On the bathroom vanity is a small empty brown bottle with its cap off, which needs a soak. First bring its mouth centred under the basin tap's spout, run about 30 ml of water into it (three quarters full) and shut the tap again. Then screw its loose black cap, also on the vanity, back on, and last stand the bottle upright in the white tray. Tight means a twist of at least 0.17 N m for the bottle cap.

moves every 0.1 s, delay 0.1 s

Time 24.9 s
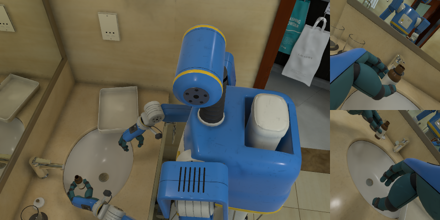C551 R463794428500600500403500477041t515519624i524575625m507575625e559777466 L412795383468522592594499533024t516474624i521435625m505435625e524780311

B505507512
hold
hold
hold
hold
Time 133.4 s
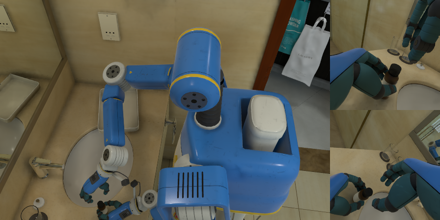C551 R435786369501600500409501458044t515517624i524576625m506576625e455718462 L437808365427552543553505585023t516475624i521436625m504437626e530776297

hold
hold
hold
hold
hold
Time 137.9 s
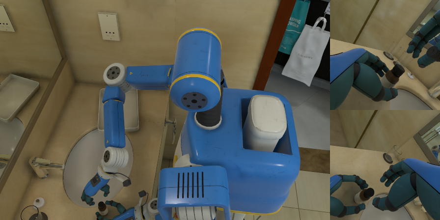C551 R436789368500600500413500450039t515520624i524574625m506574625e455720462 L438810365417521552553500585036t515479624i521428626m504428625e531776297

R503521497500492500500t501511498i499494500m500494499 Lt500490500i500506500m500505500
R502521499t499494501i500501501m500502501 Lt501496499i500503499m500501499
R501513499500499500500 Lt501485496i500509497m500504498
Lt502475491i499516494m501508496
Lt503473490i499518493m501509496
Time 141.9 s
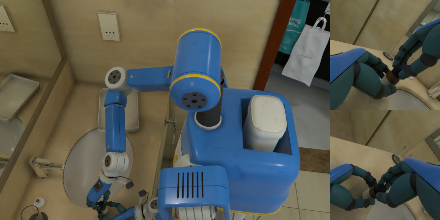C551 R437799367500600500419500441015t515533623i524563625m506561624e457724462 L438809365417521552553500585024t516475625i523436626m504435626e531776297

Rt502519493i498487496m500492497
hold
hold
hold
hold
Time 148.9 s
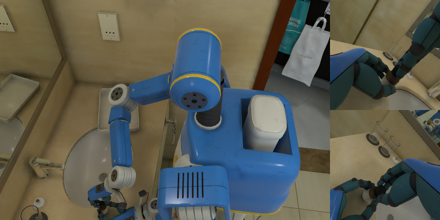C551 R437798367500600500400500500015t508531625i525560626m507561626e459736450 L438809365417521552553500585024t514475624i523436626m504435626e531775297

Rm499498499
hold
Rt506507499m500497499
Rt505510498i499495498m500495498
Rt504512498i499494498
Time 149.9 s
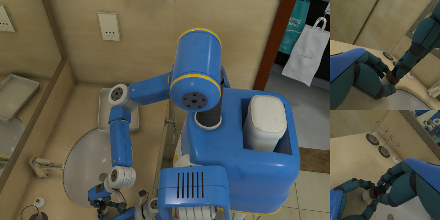C551 R437798367500600500400500500015t509531624i525560626m507561626e459736450 L438809365417521552553500585024t514475624i523437626m504435626e531776297

Rt504509498
hold
hold
hold
hold
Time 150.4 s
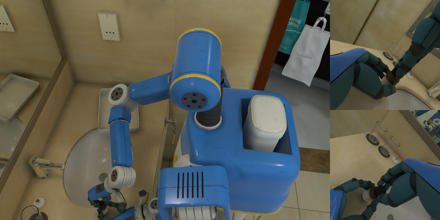C551 R437798367500600500400500500015t509531624i525560626m507561626e459736450 L438809365417521552553500585024t514475624i523437626m504435626e531776297

Rt504509498
Ri499496498
hold
R501499500500503500500
R501499500500507500500t503511498i499495499
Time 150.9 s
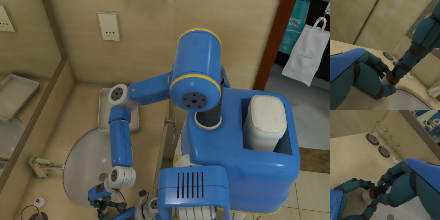C551 R437799367500600500400500500015t509531624i525560626m507561626e459736450 L438809365417521552553500585024t514475624i523437626m504435626e531776297

R502499500500508500500t504513497i498494499m499494498e500502492
R501499501500508500500t504514496i498494498m499493497
R501499501500506500500t505512497
Rt505510498i499495499m500494498
Rt506510498
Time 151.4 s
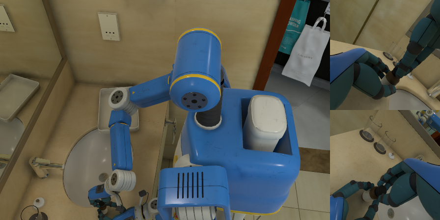C551 R437799367500600500401500512014t507532624i525559626m506561626e460738447 L438809365417521552553500585024t514475624i523437626m504435626e531775297

hold
Rt506509498i498496498
Rt506508499m500495498
Rt506507499i499497499
Ri499497499
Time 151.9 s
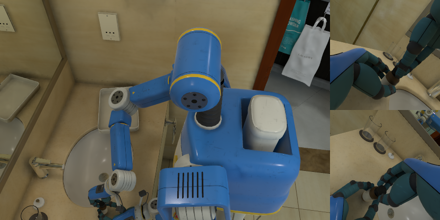C551 R437799367500600500401500512014t507532624i525560626m507562626e460738447 L438809365417521552553500585024t514475624i523437626m504435626e531775297

Rt506509498
hold
hold
Rt506509498i498496499m499494498
Rt506510498i498495499m499493497
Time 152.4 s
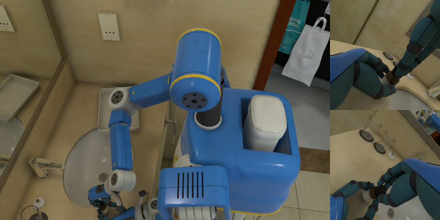C551 R437799367500600500401500512014t508531624i525560626m507562626e460738447 L438809365417521552553500585024t514475624i523437626m504435626e531775297

Rt506511498
hold
hold
Rt506510498m500494498
Rt506509498i499496499
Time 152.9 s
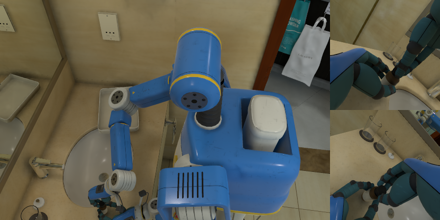C551 R437799367500600500401500512014t507531624i525560626m506561625e460738447 L438809365417521552553500585024t514475624i523437626m504435626e531775297

Rm500495498
Rt506508499i499497499
Rt506507499
R501498501500497500500t503504499i499498499m500497499
R501498501500488500500t500501500i500499500m500499500
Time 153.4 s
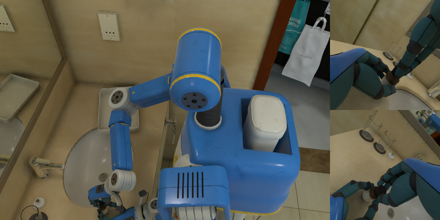C551 R437799367500600500401500512015t508531624i525560626m506561625e460738447 L438809365417521552553500585024t514475624i523437626m504435626e531775297

R501499501500480500500t500499500i500502500m500502500
R501499502500478500500t500497500i500504500m500504500
R501499502500481500500t501493500i500510500m500508500e496487515
R501498501500488500500t505485500i499518499m500516500
R500497500500491500500t506489500m500511500
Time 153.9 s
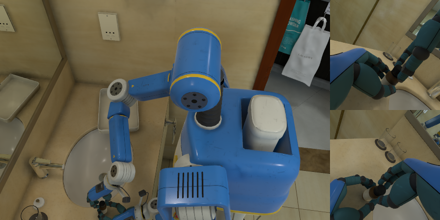C551 R437799367500600500402500480026t508526625i525567626m506567626e458733454 L438809365417521552553500585024t514475624i523437626m504435626e531776297

R500496500500484500500i499508499
R500495501500476500500t503499500i499500500
R501494501499473500500e496477516
R501494501499477500500t502501500e496478513
R501496501500488500500e498488507
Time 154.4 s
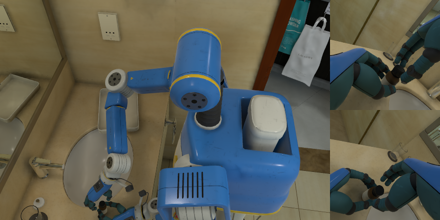C551 R437797367499600500415500447045t514517625i524577626m506576626e457726460 L438809365417521552553500585024t514475624i523437626m504435626e531776297

hold
hold
hold
hold
hold
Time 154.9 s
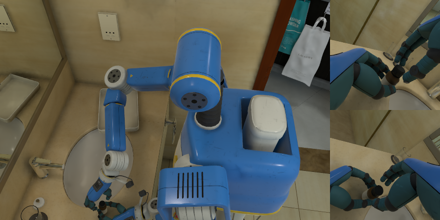C551 R437797367500600500419500442044t515517625i524576626m506576626e456723462 L438809365417521552553500585024t514475624i523437626m504435626e531776297

Ri500501500
Rt500495501i500507501m500503500
Rt500485501i499517501m499512501
Rt500476499i498521500m498522500
Rt500476497i497519498m498525499
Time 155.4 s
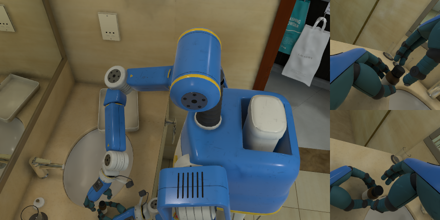C551 R437797367500600500419500442062t515509626i523588627m506583626e456723462 L438809365417521552553500585024t514475624i523437626m504435626e531776297

Ri498514498m498519499
Rm499510499
Ri500504499
Rt500498500
hold
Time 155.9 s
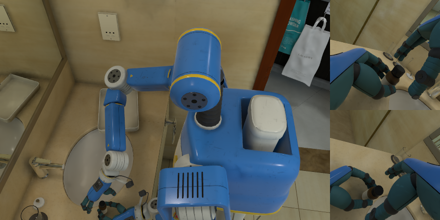C551 R437797367500600500419500442096t515489623i521605624m504606625e456723462 L438809365417521552553500585024t514475624i523437626m504435626e531776297

hold
hold
hold
hold
hold
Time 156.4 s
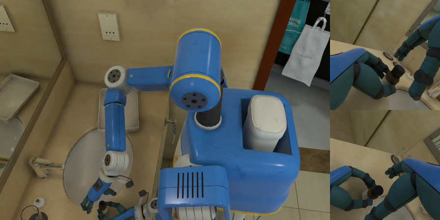C551 R437797367500600500419500442096t515487623i521606624m504606625e456723462 L438809365417521552553500585024t514475624i523437626m504435626e531776297

hold
hold
hold
hold
hold
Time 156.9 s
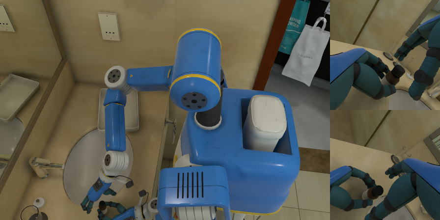C551 R437797367500600500419500442096t515487623i521606624m504606625e456723462 L438809365417521552553500585024t514475624i523437626m504435626e531776297

hold
hold
hold
hold
hold
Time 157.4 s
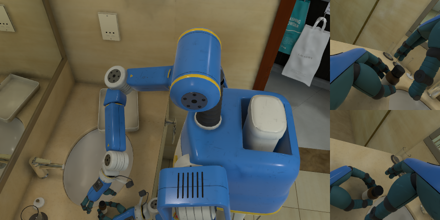C551 R437797367500600500419500442096t515487623i521606624m504606625e456723462 L438809365417521552553500585024t514475624i523437626m504435626e531776297

hold
hold
hold
hold
hold
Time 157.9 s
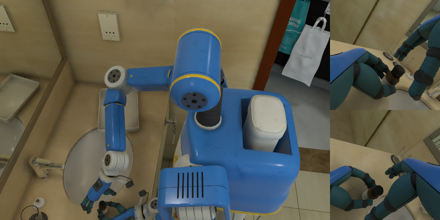C551 R437797367500600500419500442096t515487623i521606624m504606625e456723462 L438809365417521552553500585024t514475624i523437626m504435626e531776297

hold
hold
hold
hold
hold
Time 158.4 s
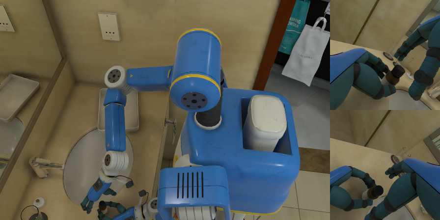C551 R437797367500600500419500442096t515487623i521606624m504606625e456723462 L438809365417521552553500585024t514475624i523437626m504435626e531776297

hold
hold
hold
hold
hold
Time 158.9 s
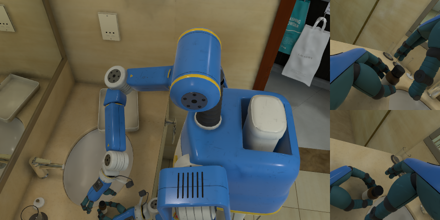C551 R437797367500600500419500442096t515487623i521606624m504606625e456723462 L438809365417521552553500585024t514475624i523437626m504435626e531776297

hold
hold
hold
hold
hold
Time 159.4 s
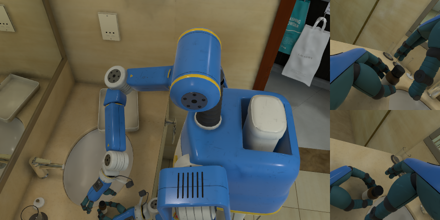C551 R437797367500600500419500442096t515487623i521606624m504606625e456723462 L438809365417521552553500585024t514475624i523437626m504435626e531776297

hold
hold
hold
hold
hold
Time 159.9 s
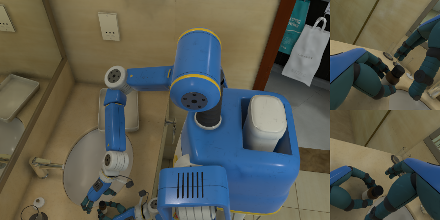C551 R437797367500600500419500442096t515487623i521606624m504606625e456723462 L438809365417521552553500585024t514475624i523437626m504435626e531776297

hold
hold
hold
hold
hold
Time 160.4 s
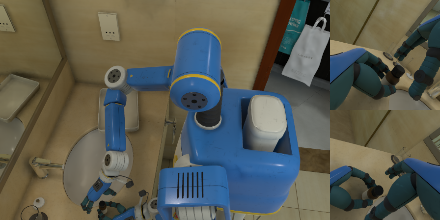C551 R437797367500600500419500442096t515487623i521606624m504606625e456723462 L438809365417521552553500585024t514475624i523437626m504435626e531776297

hold
hold
hold
hold
hold
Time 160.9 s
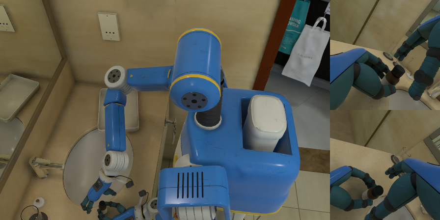C551 R437797367500600500419500442096t515487623i521606624m504606625e456723462 L438809365417521552553500585024t514475624i523437626m504435626e531776297

hold
hold
hold
hold
R502500499t500505501i500497501m500498500 L501497500499500495500
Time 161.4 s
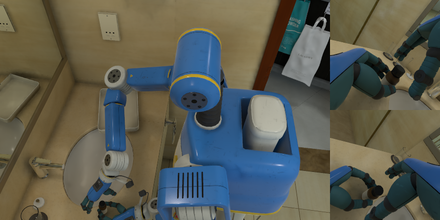C551 R437797367500600500419500442096t515487623i521606624m504606625e456723462 L438809365417521552553500585024t514475624i523437626m504435626e531776297

R503501498t500517501i500484501m500488500 L502496501499500491500
R503501498t500516501i500484501m500488500 L502496501499501493500
Rt500513500i500488500m500488500
R501501500t500512500i500489500m500488500
R501503501t500514500i500488500m500488500 L501499500
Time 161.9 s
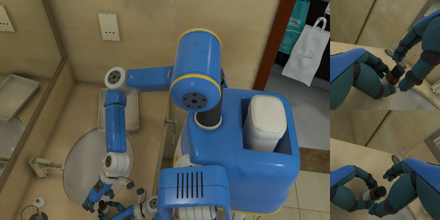C551 R438797366500600500419500442071t515505624i521589625m504593625e456724461 L438809366420529552553496585024t514475624i523437626m504435626e533775296

Rt500514500i500488500m500488500
Ri500490500m500488500
Rt500502500i500495500m500493500
R501499500t500502500i500497500m500495500
Ri500498500m500499500
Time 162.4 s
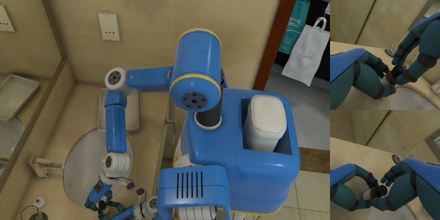C551 R438798367500600500419500442041t515519624i521574625m504576625e457724461 L438809365420529552553496585024t514475624i523437626m504435626e533775296

Rt501511498i500492498m500496499
Rt500503500i500497500m500498500
Rt501510498i500494499m500495499
Rt500495501i500504501m500500501
hold
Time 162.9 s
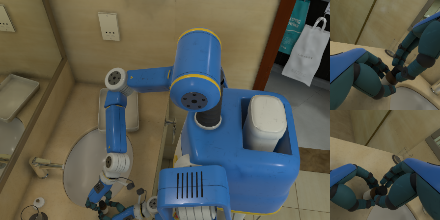C551 R438799366500600500419500442028t516527623i521568625m504572625e457724461 L438809365420529552553496585024t514475624i523437626m504435626e533775296

hold
Ri500502500m500501500
hold
hold
hold
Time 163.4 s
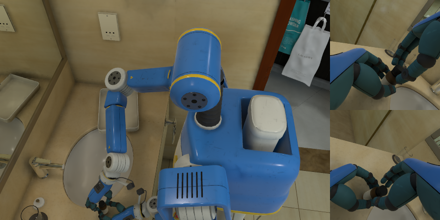C551 R438799366500600500419500442037t515521624i521573625m504573626e457724461 L438809365420529552553496585024t514475624i523437626m504435626e533775296

hold
hold
hold
hold
hold
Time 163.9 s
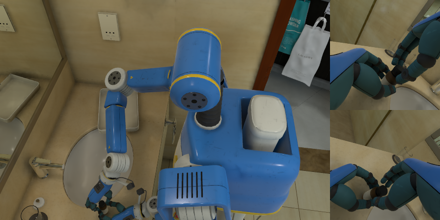C551 R438799366500600500419500442038t515521624i521573625m504573626e457724461 L438809365420529552553496585024t514475624i523437626m504435626e533775296

hold
R500498501t500505500i500496500m500495500
Rt500513500i500488500m500487500
hold
Rt500512500i500488500m500488500
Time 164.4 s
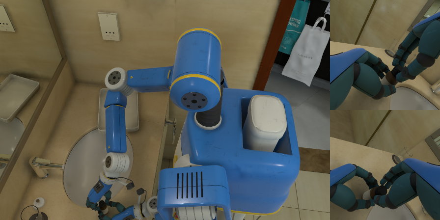C551 R437798367500600500419500442023t515528625i521566626m504566626e457724461 L438809365420529552553496585024t514475624i523437626m504435626e533775296

Rt500502499i500499499m500500499
Rt501514494i500493496m500497497
Rt503526488i499486493m501494495
Rt503530487i499482493m501491496
Rt502525490i499483494m501490496
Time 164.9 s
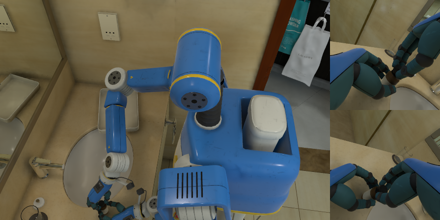C551 R437799367500600500419500442015t516533623i521562624m504563625e457724461 L438809365419529552553496585024t515475625i523437626m504435626e533775296

Rt501518494i499487496m500491497
hold
Ri499488496m500492497
hold
hold
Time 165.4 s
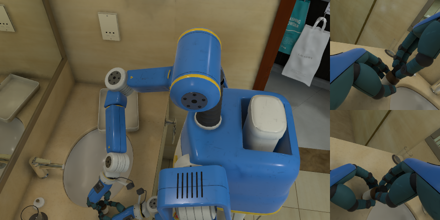C551 R437798367500600500419500442015t516532624i521562625m504562625e457724461 L438809365420529552553496585024t515475625i523437626m504435626e533775296

hold
hold
hold
hold
hold
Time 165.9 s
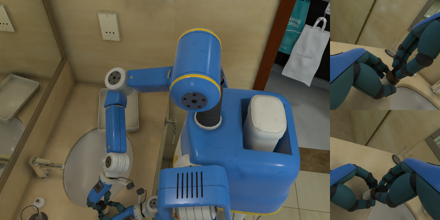C551 R437798367500600500419500442015t516532624i522562625m504562625e457724461 L438809365419529552553496585024t515475625i523437626m504435626e533775296

R501498500500512500500
R501498500500525500500
R501498499500531500500e503521481
R500498499500529500500
R500498500500518501500t505522492i498487495m501491496
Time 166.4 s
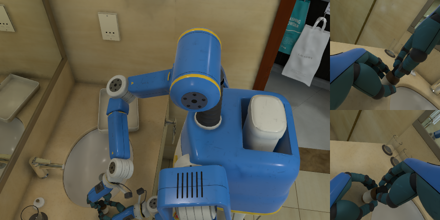C551 R437798366500600500404500472015t512532623i522560624m504563625e458730457 L438809366420529552553496584024t515475625i523437626m504435626e533775296

R500498501500507501500t508526490i498486494m501489495
R501498501t510528488i498485493m501487494 L501499500500499500500
Ri499485494
hold
Rt511528488 L501499500
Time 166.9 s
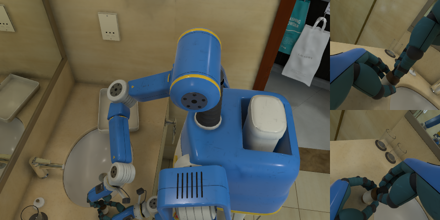C551 R437798366500600500402500482014t510533623i521559624m504564625e458734453 L438809366420529552553496585024t514475624i523437626m504435626e533775296

hold
R501498501500501500500
hold
Rt511528488
hold
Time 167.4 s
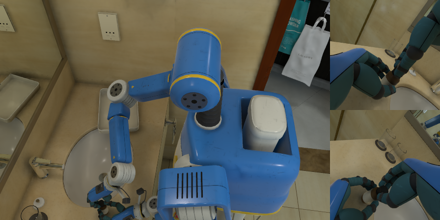C551 R437799366500600500402500483014t511533623i522560624m505564625e458734453 L438809365420529552553496585024t514475624i523437626m504435626e533775296

hold
Rt512528488
hold
hold
hold
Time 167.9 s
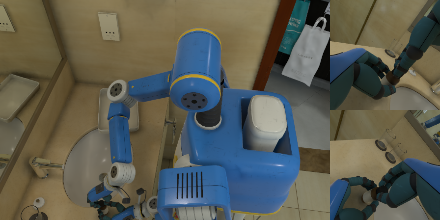C551 R437799366500600500402500483014t512533623i522560624m505564625e458734453 L438809365420529552553496585024t514475624i523437626m504435626e533775296

Rt512529488
hold
hold
Rt513529487
hold
